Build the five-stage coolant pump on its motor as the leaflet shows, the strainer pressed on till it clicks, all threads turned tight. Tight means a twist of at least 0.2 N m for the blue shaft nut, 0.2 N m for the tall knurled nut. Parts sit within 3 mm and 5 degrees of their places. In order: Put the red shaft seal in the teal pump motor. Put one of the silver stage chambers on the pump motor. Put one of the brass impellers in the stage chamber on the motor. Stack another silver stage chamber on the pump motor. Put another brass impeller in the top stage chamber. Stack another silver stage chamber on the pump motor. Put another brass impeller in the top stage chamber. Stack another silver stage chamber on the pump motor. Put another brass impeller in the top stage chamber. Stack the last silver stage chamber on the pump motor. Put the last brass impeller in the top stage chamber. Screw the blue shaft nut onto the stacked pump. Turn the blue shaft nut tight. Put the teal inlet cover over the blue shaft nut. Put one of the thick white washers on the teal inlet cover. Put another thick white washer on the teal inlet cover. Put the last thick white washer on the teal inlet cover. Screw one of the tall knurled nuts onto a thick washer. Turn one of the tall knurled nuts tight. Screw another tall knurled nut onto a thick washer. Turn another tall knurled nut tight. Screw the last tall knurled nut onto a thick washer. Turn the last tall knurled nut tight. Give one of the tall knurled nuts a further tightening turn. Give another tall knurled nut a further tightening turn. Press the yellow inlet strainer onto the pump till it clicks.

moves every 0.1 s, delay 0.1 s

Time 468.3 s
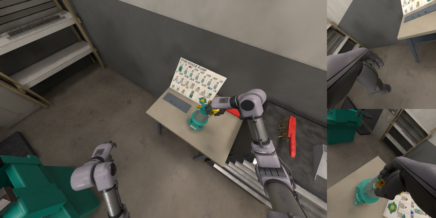C561 R576647322501600500404501529025t515526625i522566626m505567626r489540566l473538559e611630244 L431665267495600498512499401059t515490625i524416626m505416625r486415622l464416609e465653180

R500500500499504500500t500505500i500499500
R500500500499534500500t501514496i499492498m500493497r500500499l500500499
R500501499499554500500t503528489i499485495m500487493r500500497l500500497
R499501499500560500500t504531487i499483494m500485492
R499500500500560500500t504526489i499485494m500487493r500500497l500500498
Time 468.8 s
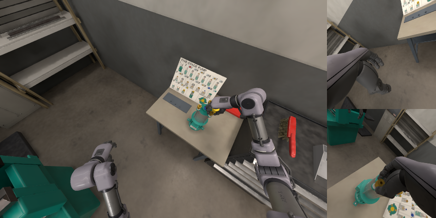C561 R576647322500600499417501555017t514531624i522563626m505562625r489540564l473538557e613632237 L431665267495600498512499401059t515490625i524416626m505416625r486415622l464416609e465653180

R499500501501561500500t505524490m500488494r500500497l500500498
R499500501501561500500t505522492i499486495m500489495l500500498
R500499501501561500500i499487496r500500497l500500498
R500499501500560500500t504526490i499486495m500488495l500501498
R500500501499561499500m500489495r500501497l500501498
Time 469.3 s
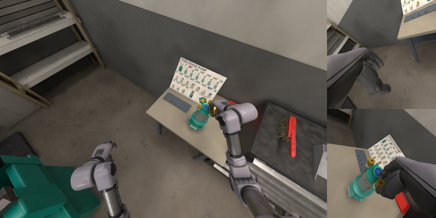C561 R576647322499600501511499599017t515530624i522563625m505561625r489540559l473538554e574650236 L431665267494600498512499401059t515490625i524416626m505416625r486415622l464416609e465653180

R500500501499560499500t504525490l500501498
R500499501499560499500t504525491m500490496l500501498
R499499500499548498500i499487496r500501499
R499499501499525498500
Rt504524491m500490495r500501499l500501499
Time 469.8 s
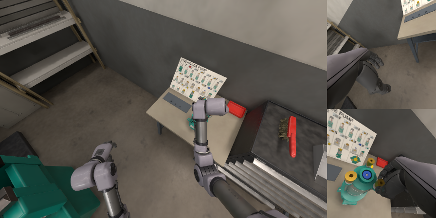C561 R576647322499600500585501552017t515530624i522563625m505561625r488541557l472539551e551646244 L431665267494600498512499401059t515490625i524416626m505416625r486415622l464416609e465653180

Rt504522492i499488496m500491496r500501499
Rt503521493
Rt503520493m500492496
R500499500500501500500t502515495i499491497m500494497
R500499500500505500500t501505499i500497499m500498499
Rt500499500i500501500m500499500
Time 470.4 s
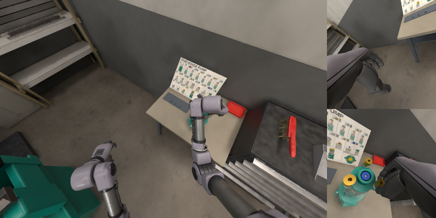C561 R576647322500600500589500546017t515530624i522563625m505562625r488543556l472540550e549646245 L431665267495600498512499401059t515490625i524416626m505416625r486415622l464416609e465653180

R500500500500482500500m500501500
R500500500500456500500i500501500
R500500499500442500500t501500500i500501500m500501500
R500500500501440500500t500497500i500503500m500503500
R500499500501439501500t500495500i500504500m500505500r500499503l500499503
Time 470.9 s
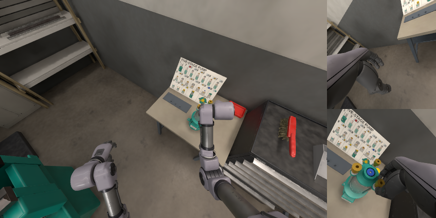C561 R575647323501600500537500593023t515527624i522566626m505564625r488543556l472540550e565650238 L431665267495600498512499401059t515490625i524416626m505416625r486415622l464416609e465653180

R500499499500441501500r500499505l501498505
R500499498500442501500t500499500r500499505l501497506
R500500498499442501500t500501500r500499506l500499505
R501500498499441501500r500499505l500500504
R501500499499441502500i500498500m500499500r500499504
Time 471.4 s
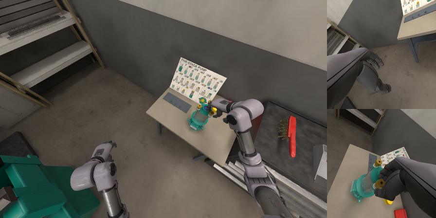C561 R575647322502600500436502577029t515524624i522569626m505569625r489541564l473538558e610635235 L431665267495600498512499401059t515490625i524416626m505416625r486415622l464416609e465653180

R501500500499440502500t500504500i499495500m500495500
R501499501500440502500i499494500m500495500
R500499501500459502500t500504501i499494500m500495500
R500499500500481501500t500503501m500499500
R501501499499513500500t500504499i500496499m500498499
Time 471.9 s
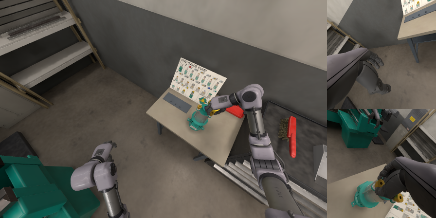C561 R576647322500600501400500506021t515528625i522563626m505564626r489540566l473538559e608629249 L431665267495600498512499401059t515490625i524416626m505416625r486415622l464416609e465653179

R501501500499542500500t502520493i499490496m500491496r500500498l500500498
R500501500499557500500t504531487i499484494m500484493r500500497
R499500500500560500500t504528488i499484494r500500497l500500497
R499500501501559500500t504528487i499482493m500484492r500500497
R499500501501560500500t504528488m500485493r500500497l500500498
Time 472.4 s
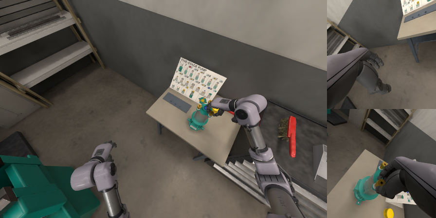C561 R575647322500600500444500583016t515531624i522562625m505563625r489540562l473538556e609637234 L431665267495600498512499401059t515490625i524416626m505416625r486415622l464416609e465653180

R500500501501561500500t504528489i499484494r500500497l500500498
R501499501500561500500t503527489m500486494r500501497l500500498
R501500501499561499500t503526490i499485495m500487495r500501497l500501498
R501500500499560499500t503524491i499486495m500488495l500501498
R501500500499560499500t503523491i499487495m500489495r500501498l500501498
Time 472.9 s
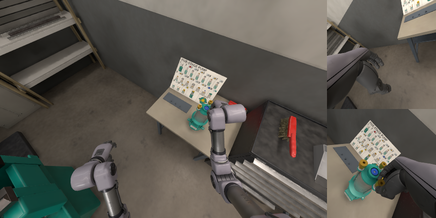C561 R576647323498600500548500588016t515530624i522562625m505562625r488541557l473539553e563650238 L431665267494600498512499401059t515490625i524416626m505416625r486415622l464416609e465653180

R500500500499559498500t502519493i499489496m500491496
R500499500499545498500t500508498i500495499m500496499r500501500l500500501
R500499499500524499500t499500500i500500501m500500501r500499501
R500500499500491500500i500501500m500500499
R500501499499460500500t500500499m500500499
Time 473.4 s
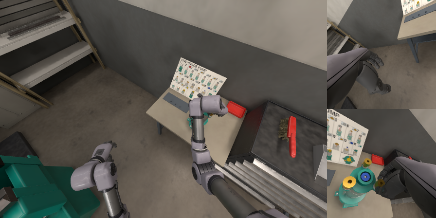C561 R575647323500600501590500543020t515529624i522564626m505564626r488541557l473539553e549646245 L431665267495600498512499401059t515490625i524416626m505416625r486415622l464416609e465653180

R500501499499443500500t500500499i500500499m500500499
R500500499500439500500t500498500i500502500m500502500
R500499500501440500500t500496500i500505499m500505500r500500502l500499501
R500499499501440500500t500496501i500504500r500499505l500499503
R500499498500441501500t500498501r500499506l500499504
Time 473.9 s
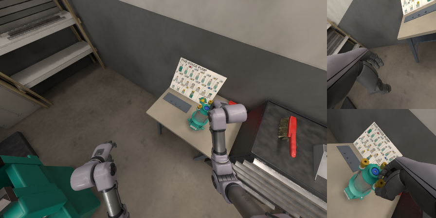C561 R576647322502600500501500600028t515525624i522568625m505568625r489541560l473538555e582648235 L431665267495600498512499401059t515490625i524416626m505416625r486415622l464416609e465653180

R499499498500440502500r500500505l500500504
R500499498499440502500t500501500r500500504l500500503
R500500499499440502500t500501500i500499500l500500502
R500499500500440502500t500505500i500496500m500497500
R500499500500439502500i499495500m500496500
